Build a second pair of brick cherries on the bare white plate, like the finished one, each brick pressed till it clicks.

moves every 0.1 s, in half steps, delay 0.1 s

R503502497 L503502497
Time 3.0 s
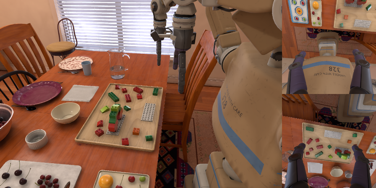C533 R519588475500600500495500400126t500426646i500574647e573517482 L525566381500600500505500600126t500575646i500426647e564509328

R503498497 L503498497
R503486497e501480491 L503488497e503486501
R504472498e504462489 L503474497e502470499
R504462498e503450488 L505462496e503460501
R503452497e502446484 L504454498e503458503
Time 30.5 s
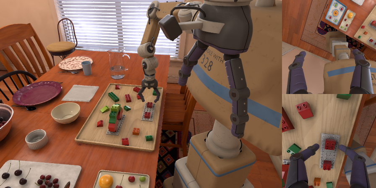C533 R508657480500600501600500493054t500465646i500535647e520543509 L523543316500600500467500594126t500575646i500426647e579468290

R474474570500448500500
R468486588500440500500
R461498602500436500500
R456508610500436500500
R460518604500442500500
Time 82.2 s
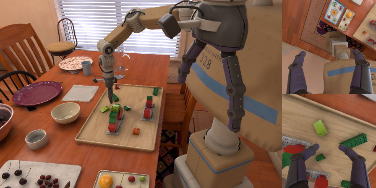C533 R452653481500600500490500600053t500465646i500535646e493549494 L524544321500600500467500594126t500575646i500426647e580468296

B484458501
B482454500
B481452500
B481452500
B482454500
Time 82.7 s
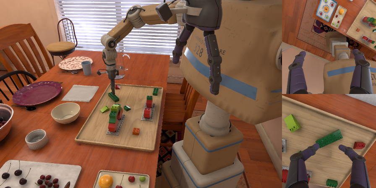C533 R453654506500600500490500599053t500465646i500535646e493549518 L525543347500600500467500594126t500575646i500426647e580468320

B484459500
B486465501
B488471501
B491478500
B495487500
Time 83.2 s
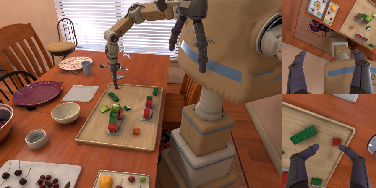C533 R454654528500600500490500599053t500465646i500535646e494549540 L525543368500600500466500594126t500575646i500426647e582468342

hold
hold
hold
hold
hold
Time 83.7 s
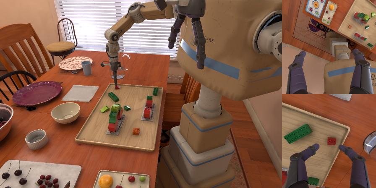C533 R454653531500600500490500599053t500465646i500535646e494549544 L525544371500600500466500594126t500575646i500426647e582468345

hold
hold
hold
hold
hold
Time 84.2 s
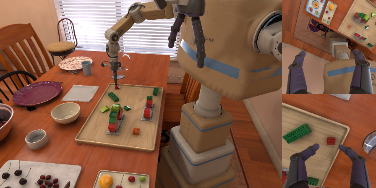C533 R454654532500600500490500599053t500465646i500535646e494549544 L525543372500600500466500594126t500575646i500426647e582468346

R503504501
R503506501
R504510500
R504514500
R503516501
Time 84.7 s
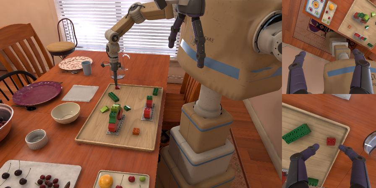C533 R454655532500600500490500599053t500465646i500535646e494550543 L525543372500600500466500594126t500575646i500426647e582468346

R502516499
R504514500
R503510501
R502504499
hold
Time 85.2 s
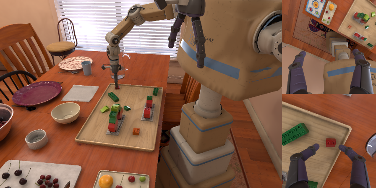C533 R454659532500600500490500599053t500465646i500535646e493552542 L525543372500600500466500594126t500575646i500426647e582468346

hold
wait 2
R501518497t500505500i500495500
R502534495
R503532497t500505500i500495500
R502522499t500506500i500495500
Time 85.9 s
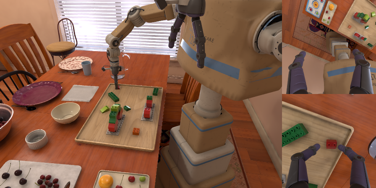C533 R454662532500600500490500599047t500468646i500532646e492554540 L526543372500600500466500594126t500575646i500426647e582468346

R502512499t500506500i500495500
Rt500506500i500495500
Rt500506500i500495500
Rt500506500i500495500
Rt500506500i500495500
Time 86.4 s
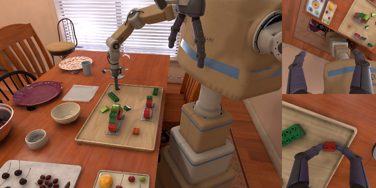C533 R454665532500600500490500599032t500477646i500525646e492556539 L526543372500600500466500594126t500575646i500426647e582468346

Rt500505498i500494498
Rt500515494i500478492
Rt500524488i500465483
R504498498t500527487i500461480
R504492498i500461480
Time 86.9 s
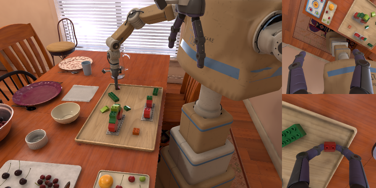C533 R454665532500600500490500599025t500481646i500523646e492556539 L525543372500600500466500594126t500575646i500426647e582468346

R505486496501496502500
R512476486501490502500
R519466474500486500500
R532456458499478498500
R544452440500468500500
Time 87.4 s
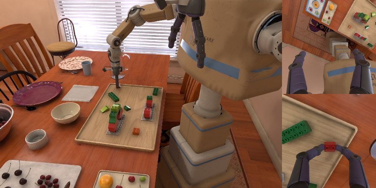C533 R456660529499600500483500599025t500481645i500523646e494552542 L525543372500600500466500594126t500575646i500426647e582468346

R556452422500460500500
R564454411499458498500
R569458403499454498500
R569464403499452498500
R572470399499452498500e465494454
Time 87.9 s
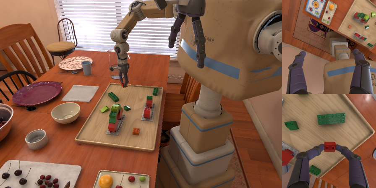C533 R471647508499600500449500586025t500481645i500523646e494546545 L526543372500600500466500594126t500575646i500426647e582468346

R574478399500454500500e456496438
R576486398502454499500e449504417
R575492396501454497500e450512400
R573500397499454498500e457514386
R573510401499454498500
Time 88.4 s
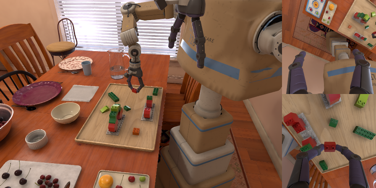C533 R490641481499600500417499556025t500481645i500523646e483547526 L525543372500600500466500594126t500575646i500426647e582468346

R562522417499460498500
R551530432500466500500
R534532453500472500500
R522532471500480500500
R512530488497488499500
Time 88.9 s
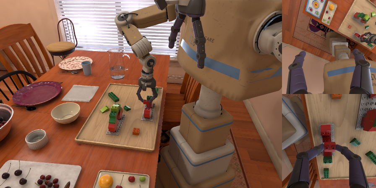C533 R504647460499600501403499524025t500481645i500523646e478555499 L526543371500600500466500594126t500575646i500426647e582468346

R504524498
hold
R502504499500500500500
R502502499
hold
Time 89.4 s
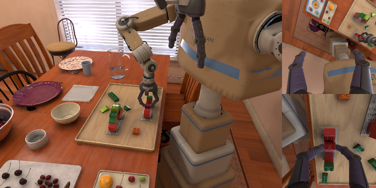C533 R506651458500600500402500518025t500481645i500523646e479559497 L526543372500600500466500594126t500575646i500426647e582468346

hold
hold
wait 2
R502504495501500502500
R502510490
R501514493i500460479
